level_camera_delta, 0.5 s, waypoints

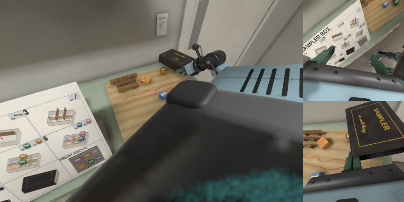R 161 388 572, -52 64 57, 74 1 67, 2. L -284 142 -27, -2 80 61, 90 28 -34, 110. Base. Head -49 49. Camera 1375, 0 76 66, 100 0 0

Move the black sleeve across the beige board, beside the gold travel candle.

R510522523501513500498 L500500500 B500500500
